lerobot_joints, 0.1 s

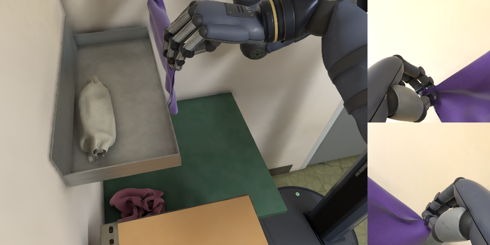R joints 45 20 5 120 22 -89 5, 605 -291 542, 63 3 -78, 78 4 63, 0, tips 16 54 119, 17 59 126, 3 53 124, -13 50 122, -28 52 109. L joints 86 13 -70 102 20 -79 67, 617 -75 542, 61 -16 -78, -75 21 -63, 0, tips 18 -50 119, 23 -62 126, 5 -55 124, -12 -53 122, -28 -55 109. Torso joints 917. Camera 713 286 818, -18 -62 -76, -96 28 -1
{"right_j1.pos": 45.4, "right_j2.pos": 20.1, "right_j3.pos": 5.1, "right_j4.pos": 119.8, "right_j5.pos": 22.4, "right_j6.pos": -89.0, "right_j7.pos": 4.8, "right_grip.pos": 0, "right_thumb_x.pos": 15.8, "right_thumb_y.pos": 53.7, "right_thumb_z.pos": 118.5, "right_index_x.pos": 17.5, "right_index_y.pos": 58.7, "right_index_z.pos": 126.0, "right_middle_x.pos": 3.4, "right_middle_y.pos": 52.8, "right_middle_z.pos": 124.4, "right_ring_x.pos": -12.7, "right_ring_y.pos": 49.7, "right_ring_z.pos": 121.8, "right_little_x.pos": -27.9, "right_little_y.pos": 51.6, "right_little_z.pos": 109.1, "left_j1.pos": 86.4, "left_j2.pos": 13.5, "left_j3.pos": -70.0, "left_j4.pos": 102.4, "left_j5.pos": 19.6, "left_j6.pos": -79.4, "left_j7.pos": 66.5, "left_grip.pos": 0, "left_thumb_x.pos": 17.7, "left_thumb_y.pos": -49.8, "left_thumb_z.pos": 119.4, "left_index_x.pos": 22.5, "left_index_y.pos": -61.7, "left_index_z.pos": 125.8, "left_middle_x.pos": 4.6, "left_middle_y.pos": -55.4, "left_middle_z.pos": 123.7, "left_ring_x.pos": -12.5, "left_ring_y.pos": -53.1, "left_ring_z.pos": 121.6, "left_little_x.pos": -27.7, "left_little_y.pos": -55.0, "left_little_z.pos": 109.3, "t1.pos": 917.2}

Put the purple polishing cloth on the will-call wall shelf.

{"right_j1.pos": 48.6, "right_j2.pos": 20.0, "right_j3.pos": 3.5, "right_j4.pos": 114.6, "right_j5.pos": 22.1, "right_j6.pos": -88.2, "right_j7.pos": 4.1, "right_grip.pos": 0, "right_thumb_x.pos": 19.2, "right_thumb_y.pos": 70.6, "right_thumb_z.pos": 108.8, "right_index_x.pos": 20.0, "right_index_y.pos": 36.2, "right_index_z.pos": 116.4, "right_middle_x.pos": 4.6, "right_middle_y.pos": 45.7, "right_middle_z.pos": 120.8, "right_ring_x.pos": -12.7, "right_ring_y.pos": 50.1, "right_ring_z.pos": 121.8, "right_little_x.pos": -27.8, "right_little_y.pos": 51.6, "right_little_z.pos": 109.1, "left_j1.pos": 88.3, "left_j2.pos": 12.8, "left_j3.pos": -70.2, "left_j4.pos": 97.0, "left_j5.pos": 22.9, "left_j6.pos": -76.1, "left_j7.pos": 64.9, "left_grip.pos": 0, "left_thumb_x.pos": 19.1, "left_thumb_y.pos": -68.2, "left_thumb_z.pos": 109.2, "left_index_x.pos": 19.6, "left_index_y.pos": -41.3, "left_index_z.pos": 117.3, "left_middle_x.pos": 4.7, "left_middle_y.pos": -50.0, "left_middle_z.pos": 120.9, "left_ring_x.pos": -12.5, "left_ring_y.pos": -53.1, "left_ring_z.pos": 121.6, "left_little_x.pos": -27.7, "left_little_y.pos": -54.9, "left_little_z.pos": 109.4, "t1.pos": 914.8}
